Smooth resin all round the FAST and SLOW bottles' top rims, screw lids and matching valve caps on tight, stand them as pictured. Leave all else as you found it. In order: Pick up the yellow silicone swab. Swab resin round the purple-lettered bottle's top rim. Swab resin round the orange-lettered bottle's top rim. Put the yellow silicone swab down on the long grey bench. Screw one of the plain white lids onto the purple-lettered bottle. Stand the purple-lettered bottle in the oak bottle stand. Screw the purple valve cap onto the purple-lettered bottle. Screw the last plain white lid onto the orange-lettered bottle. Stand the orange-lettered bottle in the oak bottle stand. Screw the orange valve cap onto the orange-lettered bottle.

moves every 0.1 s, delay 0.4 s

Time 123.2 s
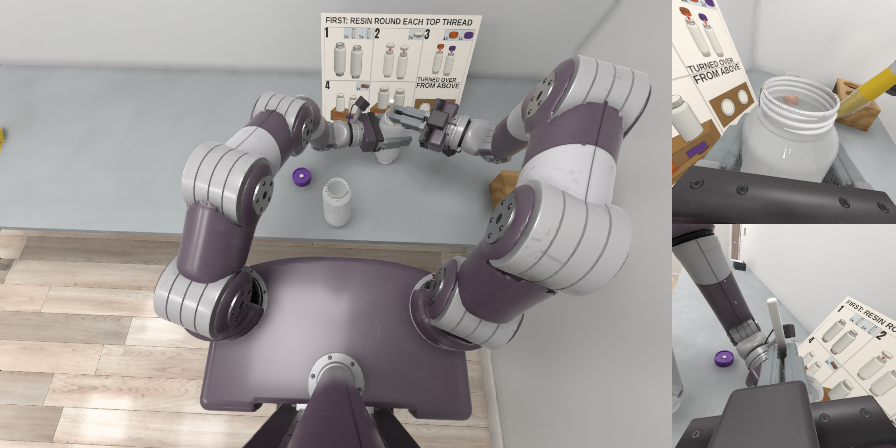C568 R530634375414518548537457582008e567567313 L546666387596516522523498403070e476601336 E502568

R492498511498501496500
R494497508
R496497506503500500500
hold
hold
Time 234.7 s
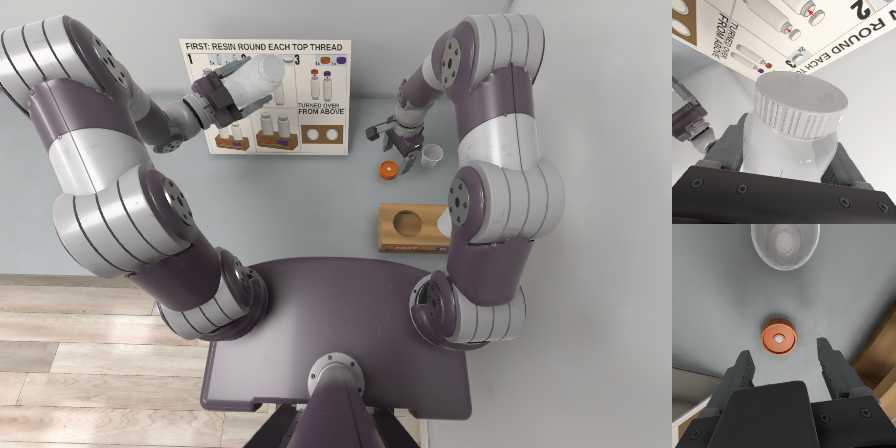C568 R539675370499600499547500412076e543564327 L458622384573508568456430556070e430557313 E502568

hold
hold
R500499499 L499499498
hold
hold
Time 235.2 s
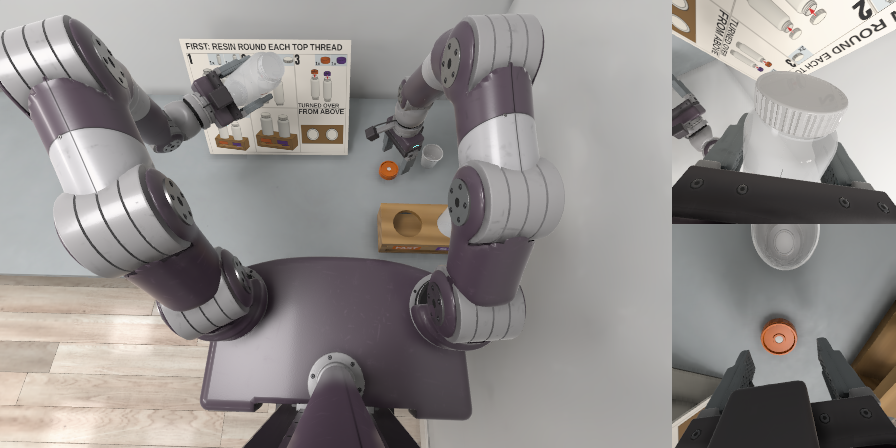C568 R539675370500600499547500412076e543564327 L458622385573508568455431556070e430558313 E502568

L501499499
hold
hold
hold
hold
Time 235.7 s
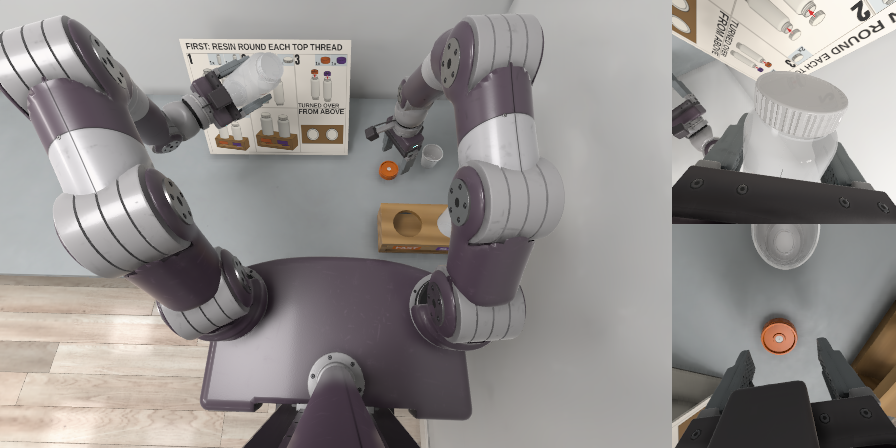C568 R539675370500600499547500412076e543564327 L457622384573508568455430556070e430558313 E502568

hold
hold
R499504500 Le497498505
R497511501
R496520502501500499500
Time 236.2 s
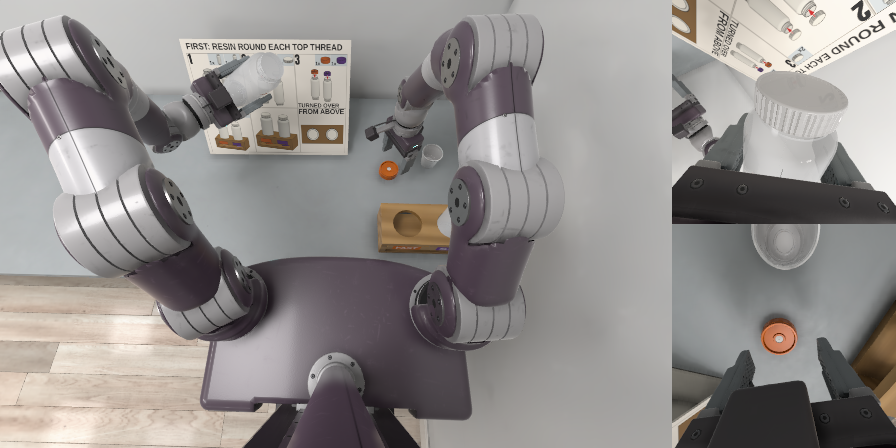C568 R539675370500600499547500412076e543564327 L457622384573508568455430556070e430558313 E502568

R496528501
R497527501
R498523500
R500515499
R500508499
